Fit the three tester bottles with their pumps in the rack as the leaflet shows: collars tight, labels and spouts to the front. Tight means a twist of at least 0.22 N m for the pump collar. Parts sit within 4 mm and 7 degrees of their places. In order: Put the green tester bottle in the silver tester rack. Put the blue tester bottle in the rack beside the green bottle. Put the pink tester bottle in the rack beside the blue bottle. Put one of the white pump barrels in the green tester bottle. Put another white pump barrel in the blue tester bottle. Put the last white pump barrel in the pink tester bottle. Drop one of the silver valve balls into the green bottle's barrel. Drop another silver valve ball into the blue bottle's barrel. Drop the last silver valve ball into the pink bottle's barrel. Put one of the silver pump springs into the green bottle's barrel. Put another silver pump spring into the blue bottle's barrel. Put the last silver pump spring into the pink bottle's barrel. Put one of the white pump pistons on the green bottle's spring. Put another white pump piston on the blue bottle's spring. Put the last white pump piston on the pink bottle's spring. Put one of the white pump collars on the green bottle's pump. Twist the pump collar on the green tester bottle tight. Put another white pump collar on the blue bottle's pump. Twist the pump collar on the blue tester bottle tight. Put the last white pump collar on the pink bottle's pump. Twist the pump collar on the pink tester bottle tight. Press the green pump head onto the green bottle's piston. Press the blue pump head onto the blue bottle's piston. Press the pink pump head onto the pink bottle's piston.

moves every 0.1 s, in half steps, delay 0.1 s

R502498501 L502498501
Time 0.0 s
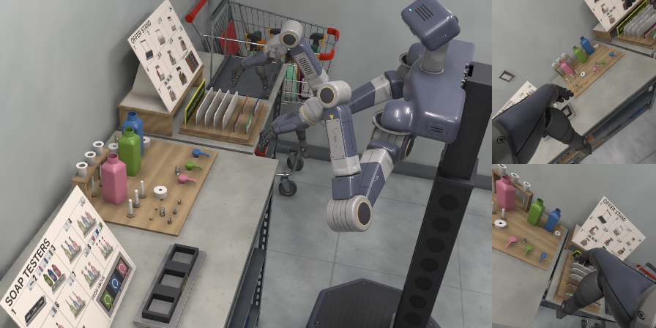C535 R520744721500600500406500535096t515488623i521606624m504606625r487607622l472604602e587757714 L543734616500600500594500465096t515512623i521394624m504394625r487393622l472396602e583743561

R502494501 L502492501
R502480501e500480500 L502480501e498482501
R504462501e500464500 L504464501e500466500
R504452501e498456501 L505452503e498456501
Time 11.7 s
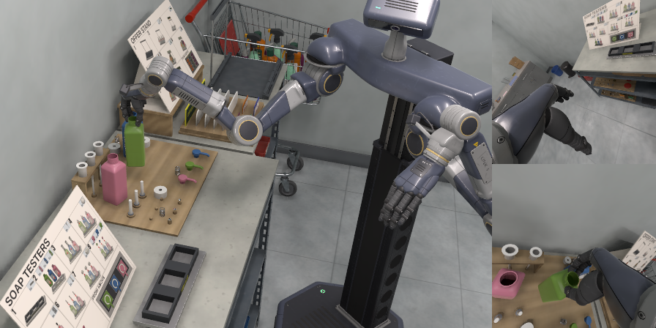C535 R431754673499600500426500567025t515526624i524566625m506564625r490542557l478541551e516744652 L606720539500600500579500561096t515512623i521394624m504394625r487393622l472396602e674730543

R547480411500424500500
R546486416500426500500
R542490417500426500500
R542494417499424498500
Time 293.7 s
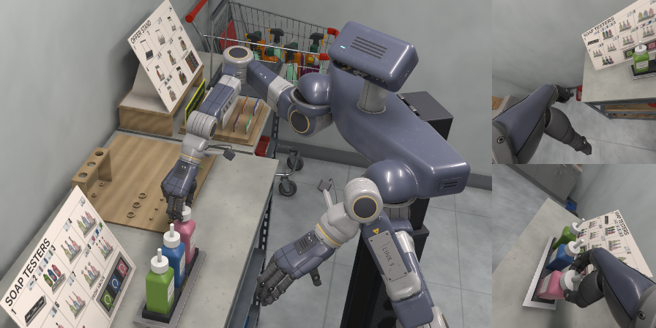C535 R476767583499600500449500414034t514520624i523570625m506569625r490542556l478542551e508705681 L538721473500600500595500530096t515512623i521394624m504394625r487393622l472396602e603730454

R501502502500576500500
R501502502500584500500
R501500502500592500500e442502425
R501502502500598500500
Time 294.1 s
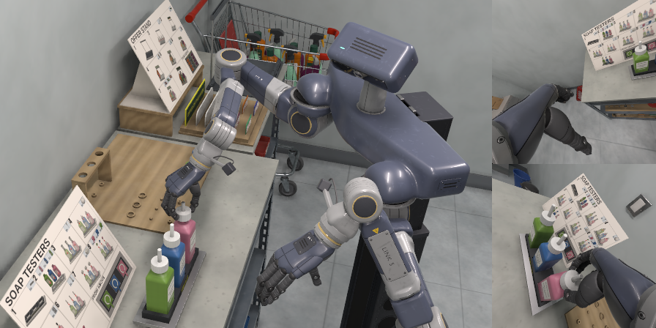C535 R476767583500600500411500455034t514520624i523570625m506569625r490542556l478542551e502705674 L538720473500600500595500530096t515512623i521394624m504394625r487393622l472396602e603729454

R501502502502602501500e439506391
R502500501502604499500e449502384
R504502501502602499500e465468389
R503502503504602499500e483432392
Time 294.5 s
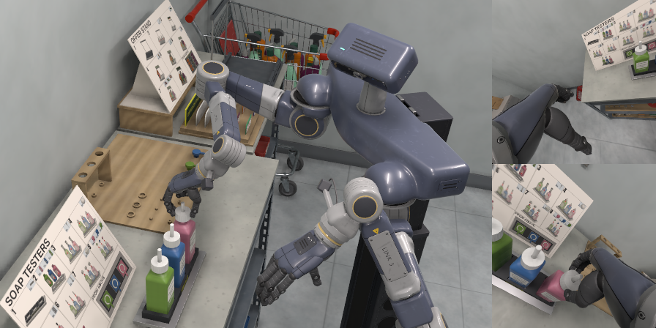C535 R476767583500600499404500529035t514520624i523570625m506569625r490542556l478542551e490706652 L538720473500600500595500530096t515512623i521394624m504394625r487393622l472396602e603729454

R503502503504604499500e497422399
R505502503502602499500t504518496m501492498e506438415
R502500501499586498500e507464439
R502500501499566498500e505480461
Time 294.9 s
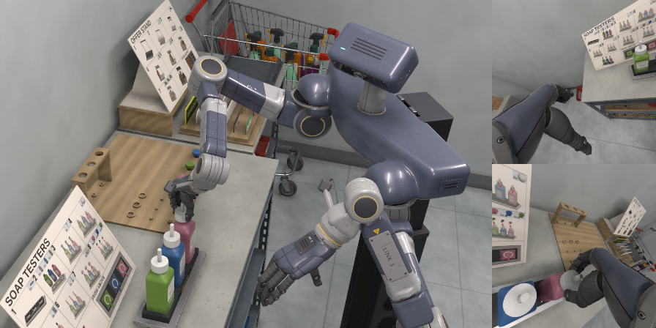C535 R476767583499600500452500588034t514520624i523570625m506569625r490542556l478542551e488691631 L538720473500600500595500530096t515512623i521394624m504394625r487393622l472396602e603729454

R503500503499540498500
hold
hold
hold
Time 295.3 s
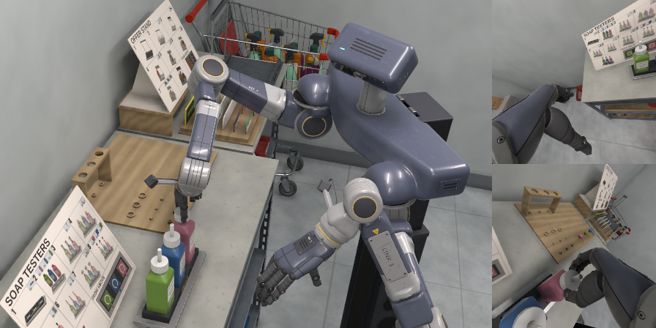C535 R476767583499600500482500598035t515520624i524570625m507569625r490542556l478542551e489689626 L538720473500600500595500530096t515512623i521394624m504394625r487393622l472396602e603729454

Rt502516497i499493499
R501500502500494500500t501507499i499497500m500496499e503494495
R501500502500476500500t500499500i500501500m500501500e504488501
R501502502500454500500t500498500i500501500m500502500
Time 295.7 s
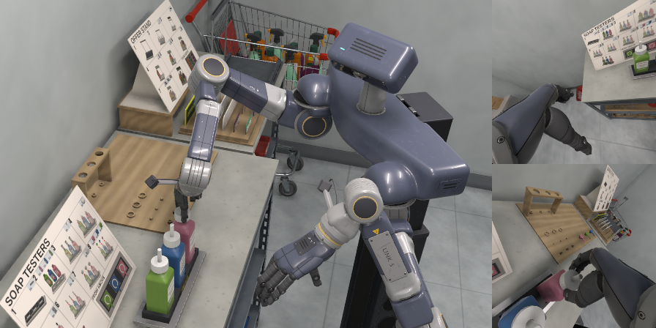C535 R476767583500600500478500597036t515520624i524571625m507570625r490542556l478542551e489688626 L538720473500600500595500530096t515512623i521394624m504394625r487393622l472396602e603729454

R501502502500426500500t499497500i500503500m500503500
R501500504500402500500t499497500i500504500m500504500e508490554
R503498503500390500500t500495500i500506500m500508500r500498502l500499501e505510582
R502498501500390500500t500498500m500506500r500498506l501498505e505534603
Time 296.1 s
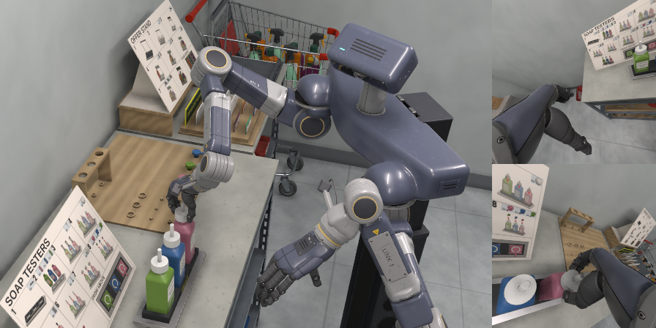C535 R476768583500600500425500566043t515516624i524575625m507574626r490542556l478542551e491685633 L538720473500600501595500530096t515512623i521394624m504394625r487393622l472396602e603729454

R501500502498392501500i500503500r500499505l500499503e516548618
R501500502498394501500r500500503l501499505e530564629
R501498502498402501500r500500502l501499504e543554619
R501498502498410501500r500500502e551542604
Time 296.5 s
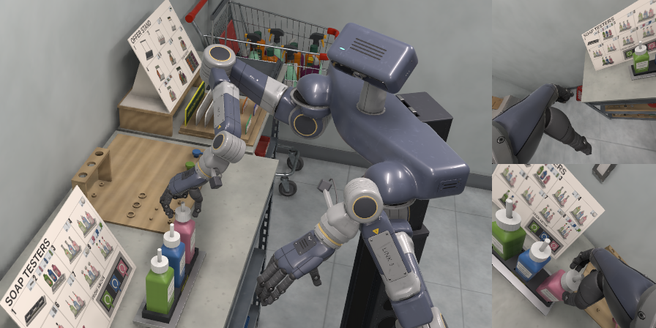C535 R476768582500600500401500489049t515514624i524578625m507579626r490541561l479540556e494695658 L538720473500600500595500530096t515512623i521394624m504394625r487393622l472396602e603729454

R502500501500416500500r500500502l500500502
R502500501500422500500r500500502
R501500502498428499500r500500502l500500501
R501500502498432499500r500500502
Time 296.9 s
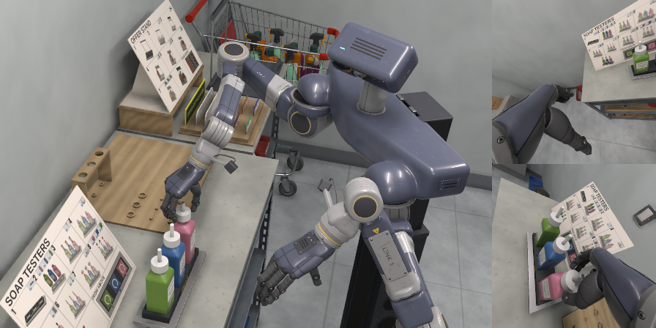C535 R477768583500600501426501432049t515514624i524578625m507579626r490541564l479539559e505700676 L538720473500600500595500530096t515512623i521394624m504394625r487393622l472396602e603729454

R499500502498436499500
R498498501498436499500
R501498502500434500500
R502500501500426500500
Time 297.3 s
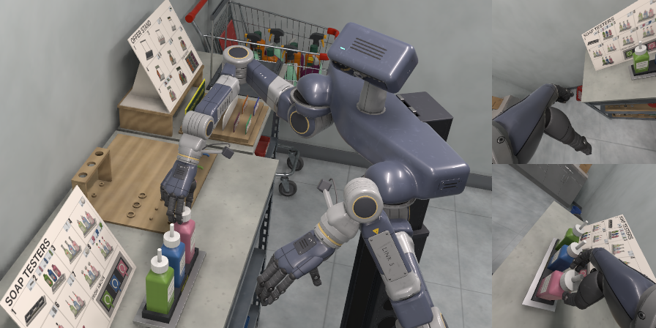C535 R476767583500600500468500405049t515514624i524578625m507579626r490541566l479539559e508705681 L538720473500600500595500530096t515512623i521394624m504394625r487393622l472396602e603729454

R502500501500416500500e471558471
R502500501500408500500
R502500499501398502500e450528438
R502500501501392502500
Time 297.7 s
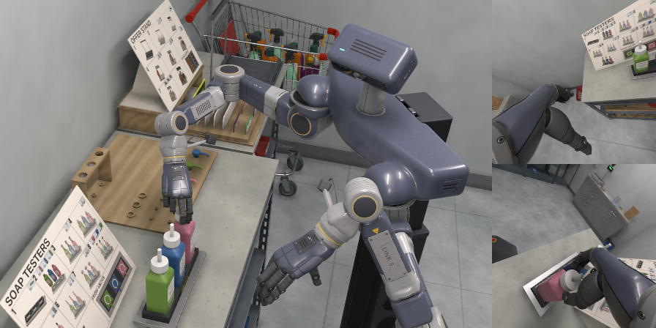C535 R477768583500600500533500405049t515514624i524578625m507579626r490541566l479539559e503717675 L538720473500600500595500530096t515512623i521394624m504394625r487393622l472396602e603730454

R502500501500390500500e444504408
R502500501502398499500
R501500502502420501500e465488425
R501498502502446501500
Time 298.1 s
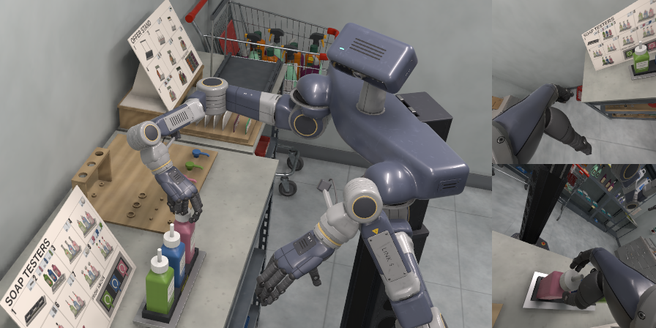C535 R477768582500600499590499456049t515514624i524578625m507579626r490541566l479539559e492719657 L538720473500600500595500530096t515512623i521394624m504394625r487393622l472396602e603729454

R501498504502474501500
hold
hold
hold
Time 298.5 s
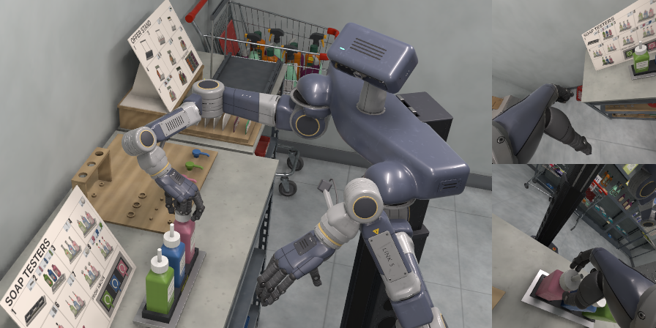C535 R477767583500600500596500473049t515514624i524578625m507579626r490541566l479539559e489718651 L538720473500600500595500530096t515512623i521394624m504394625r487393622l472396602e603729454

R502500501500502500500t500505500i500495500m500494500
R503500503500504500500
R503500503500506500500t500505500i500495500m500494500
R503500503500506500500t500504500i500495500m500494500
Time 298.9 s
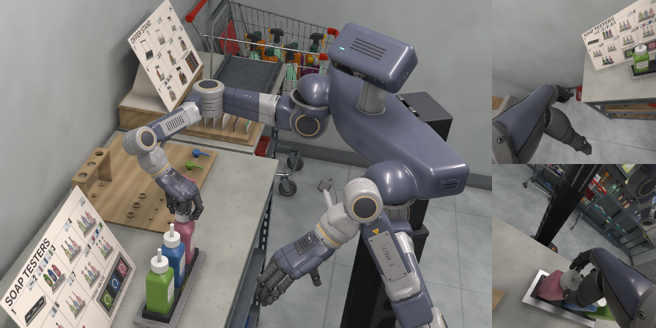C535 R477768583500600500596500471041t515518624i524574625m507574626r490541566l479539559e489718651 L538720473500600500595500530096t515512623i521394624m504394625r487393622l472396602e603729454

R501500504498506501500t500504500m500494500
R501498502500508500500t500499500i500495500m500499499
R502500501500522500500t500503499i500499500m499497499
R502500501500542500500t501511498i499497499m499495498r500500499l500500499e515500537
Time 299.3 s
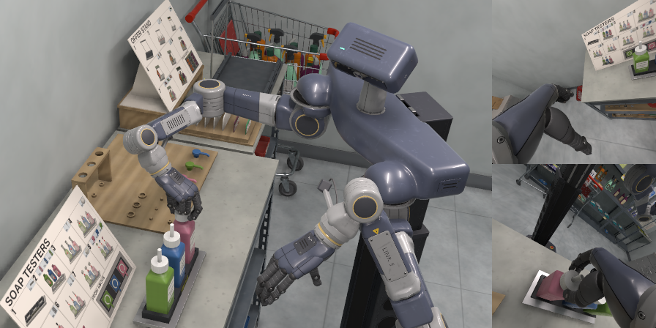C535 R477767583500600500593500464038t515518625i524570625m507571626r490541566l479539559e490718653 L538720473500600500595500530096t515512623i521394624m504394625r487393622l472396602e603729454

R501500504500572500500t502518497i499495499m500492498r500500497l500500497
R501500504501598502500i499493499m500492498l501500497e546506584
R501498502499610502500t502517496i499492498m500491497r500500497e556494590
R501500502498610501500r500500497l501501498
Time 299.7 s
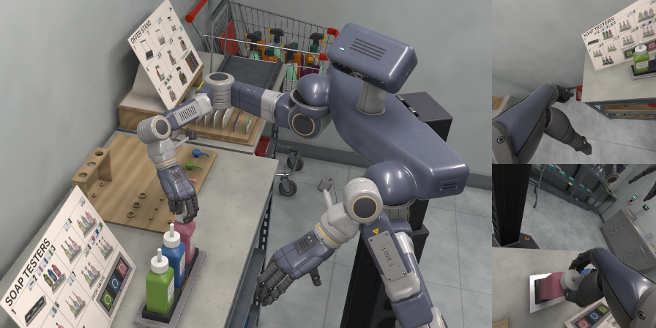C535 R477768583500600501556501417035t514521624i524571625m506571625r490540563l479539557e496719666 L538720473500600500595500530096t515512623i521394624m504394625r487393622l472396602e603729454

R501500502498602501500l500500498e550466562
R501498502498596501500r500500497l500500498e540436544
R501498502498586501500l500500498e527412519
R502500501498572501500r499501497l500501498
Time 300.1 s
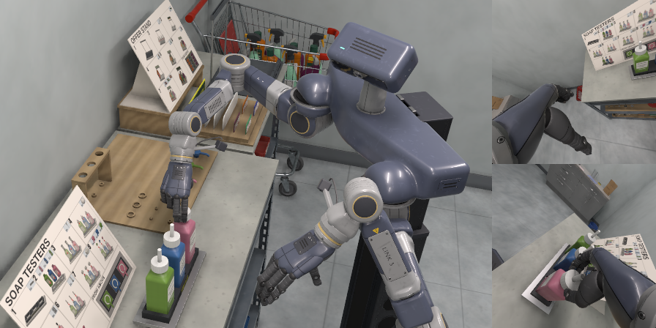C535 R476768583500600500483500401035t514521624i524570625m506570625r491540560l479540554e507711680 L538720473500600500595500530096t515512623i521394624m504394625r487393622l472396602e603729454

R504500501500564500500e503464497
R504500501500564500500e494506495
R501500502500568500500r500501498l500501498e483512486
R501500502500572500500
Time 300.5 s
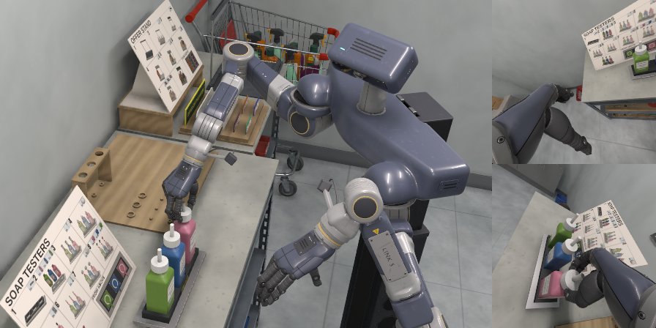C535 R477768583500600500437500422034t514521624i524570625m506570625r490541557l478541552e508701680 L538720473500600500595500530096t515512623i521394624m504394625r487393622l472396602e603729454

R501500502500576500500
R501500502500586500500e448504436
R500500500500596500500
R500500500502604499500e434504390
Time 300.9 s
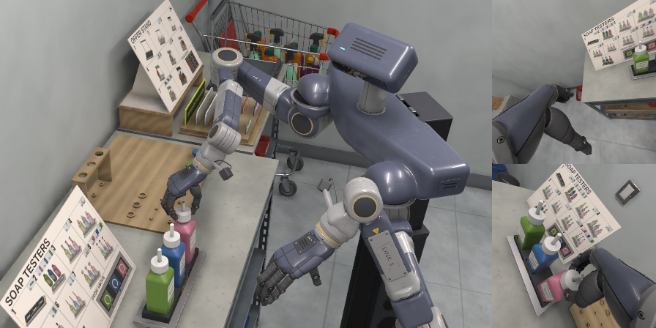C535 R476768583500600499404500473035t514521624i524570625m506570625r490542556l478541551e500703671 L538720473500600500595500530096t515512623i521394624m504394625r487393622l472396602e603729454

R501500502502610499500e442504380
R503500503502612499500e459472376
R505502503504612499500e479432379
R503500503504612499500e495430391
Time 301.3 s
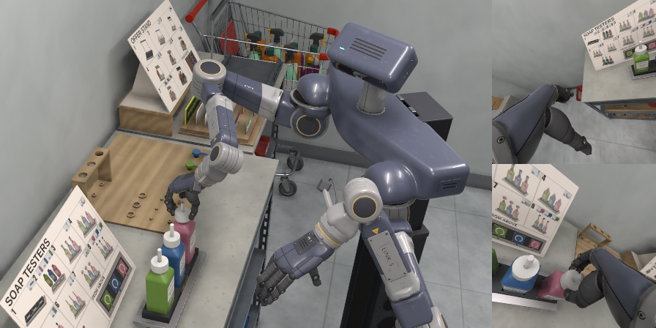C535 R476768583500600499415500553035t514521624i524570625m506570625r490542556l478541551e489701647 L538720473500600500595500530096t515512623i521394624m504394625r487393622l472396602e603729454

R503498503502610499500t503517497r500501500e504448413
R503498503499592498500e503474441
R502500501499566498500e504484463
R501500504500536500500
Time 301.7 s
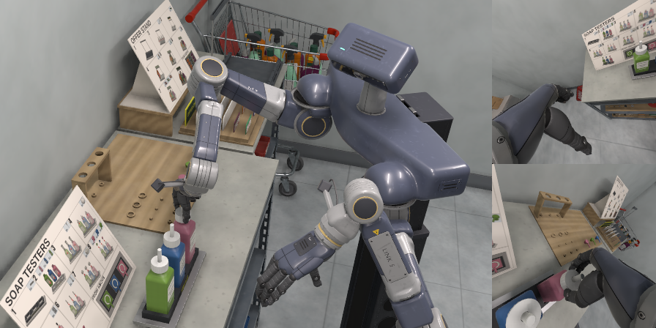C535 R476768583500600500473500596035t515520624i524570625m506570625r490543556l478541551e489690629 L538720473500600500595500530096t515512623i521394624m504394625r487393622l472396602e603729454

Re503494489
hold
R502498501
hold
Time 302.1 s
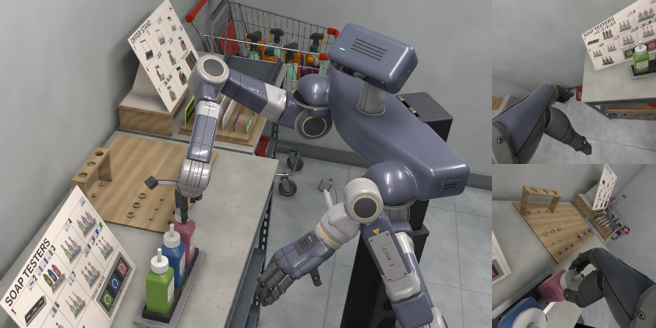C535 R477768583499600500483500598035t515520624i524570625m506570625r490543556l478541551e489688626 L538720473500600500595500530096t515512623i521394624m504394625r487393622l472396602e603729454

Rt502511498i499495499m500495499
R501500502500498500500t500502500i500499500m500499500
R501500502500488500500t500499500i500501500m500501500
R503500503500470500500t500498500i500502500m500502500
R501500504500446500500t500497500i500504500m500504500
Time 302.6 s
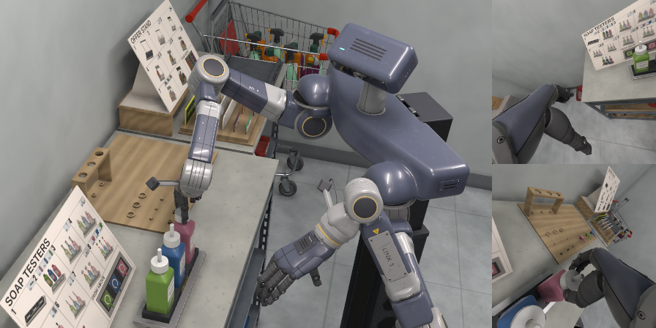C535 R476768583499600500476500597038t515519624i524571625m506571625r490543556l478541551e489688626 L538720473500600500595500530096t515512623i521394624m504394625r487393622l472396602e603729454

R501498502500416500500t500494500i500506500m500507500r500499501l500499501e512472532
R501498502500398500500t500495500i500506500m500506500r500497503l501497503e509486558
R503500503500392500500t500498500r500498506l501498505e502524591
R503500503499390498500e506546613
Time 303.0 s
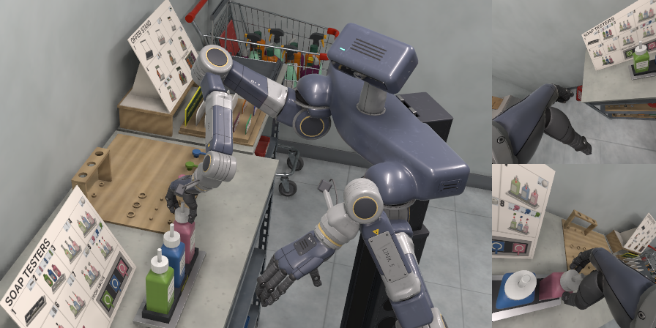C535 R476768583500600500421500561050t515513624i524578625m506578625r490540558l479539553e491684634 L538720473500600501595500530096t515512623i521394624m504394625r487393622l472396602e603729454

R501500504498392501500t500501500r500500503e520556623
R501500502498398501500r500500502l500500502e533562626
R501498502498406501500r500500502
R501498502498412501500r500500502l500500502e553548601
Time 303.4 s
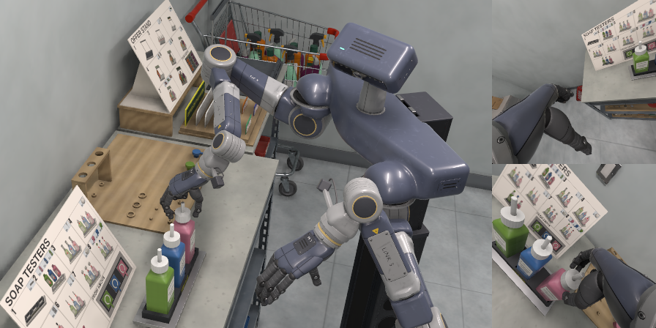C535 R476768583501600500401501485050t515514624i524579625m506579625r490540563l479539557e495696660 L538720473500600500595500530096t515512623i521394624m504394625r487393622l472396602e603730454

R502498501498420501500r500500502l500500502
R501500502498426501500r500500502
R501500502500430500500l500500501
R501500502499432498500
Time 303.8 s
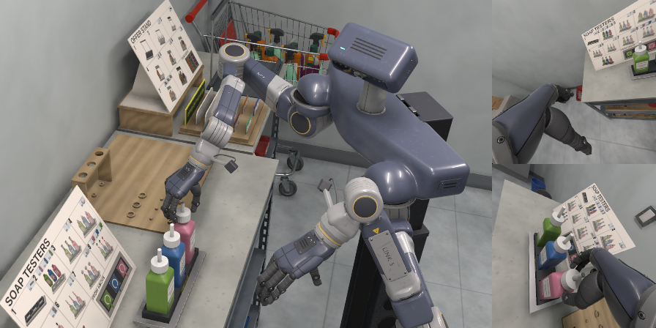C535 R477768583500600501428500431050t515514624i524579625m506579625r490540565l478539559e505702677 L538720473500600500595500530096t515512623i521394624m504394625r487393622l472396602e603729454

R498498501498434499500
R498498501498436501500
R501500502500434500500e494542502
R502500501500426500500
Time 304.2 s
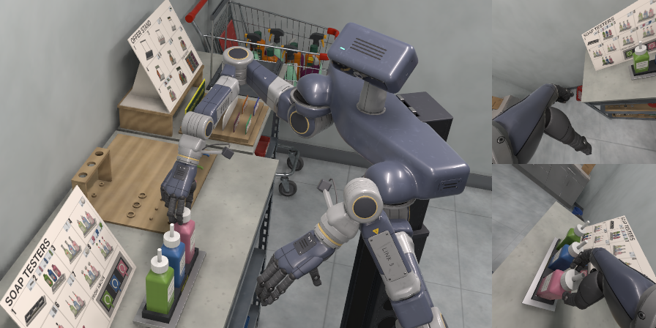C535 R476768583500600500470500405050t515514624i524579625m506579625r490540566l478539559e508706681 L538720473500600500595500530096t515512623i521394624m504394625r487393622l472396602e603729454

R502500501500418500500e471558471
R502500501500410500500
R502500501500398500500e450530438
R502500501500390500500
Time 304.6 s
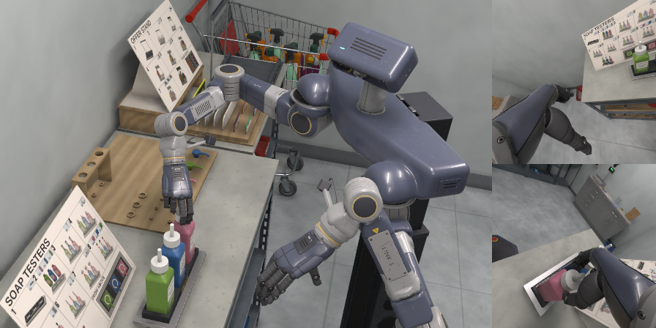C535 R477768583500600500534500406050t515514624i524579625m506579625r490540566l478539559e503717675 L538720473500600500595500530096t515512623i521394624m504394625r487393622l472396602e603729454

R502500499501388502500e444500408
R502500501501400502500
R501498502502422501500
R501498502502450501500e478488448
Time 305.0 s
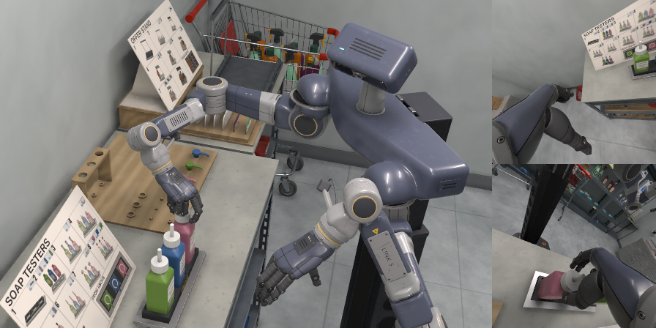C535 R477768583500600499591499458050t515514624i524579625m506579625r490540566l478539559e492719658 L538720473500600500595500530096t515512623i521394624m504394625r487393622l472396602e603729454

R501498504502478501500
hold
hold
R501500502500500500500
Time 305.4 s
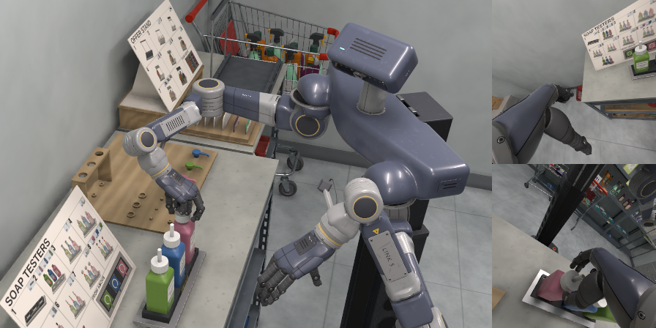C535 R477768583500600500596500472050t515514624i524579625m506579625r490540566l478539559e489717651 L538720473500600500595500530096t515512623i521394624m504394625r487393622l472396602e603729454

hold
R502500501
hold
Rt500504500i500497500m500496500
R502500501500502500500t500505500i500495500m500495500
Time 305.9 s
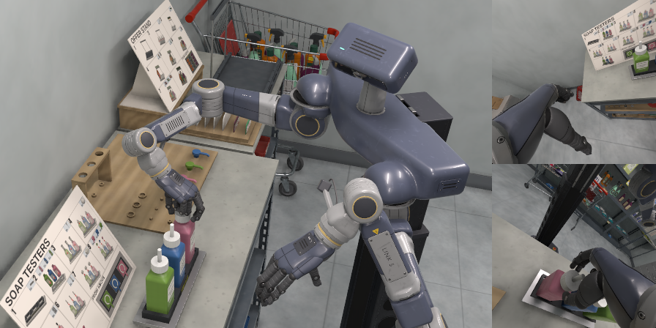C535 R477768583500600500596500473050t515514624i524579625m506579625r490540566l478539559e489717651 L538720473500600500595500530096t515512623i521394624m504394625r487393622l472396602e603729454

R502500501500504500500t500505500m500495500
R502498501500506500500t500504500i500495500m500495500
R501498502500506500500t500504500i500495500m500495500
R501500502500506500500t500499500m500498500
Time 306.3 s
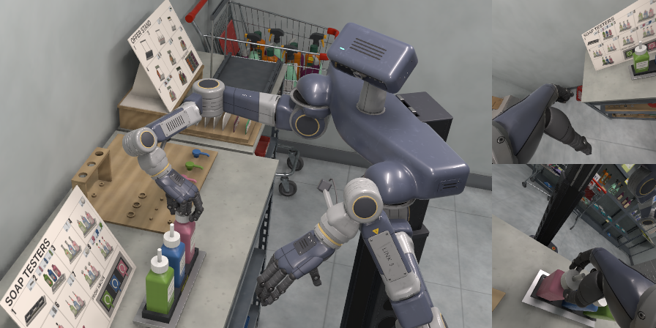C535 R477768583500600500595500470039t515519625i524573625m506573626r490540566l478539559e489717652 L538720473500600500595500530096t515512623i521394624m504394625r487393622l472396602e603729454

R502500501500508500500i500498500m500500499
R502498501500522500500t501508499m500497499
R501500502500540500500t501516497i499496499m500493498r500500497l501501498
R501500502499568502500t502520496i499493499m500491498e529504562
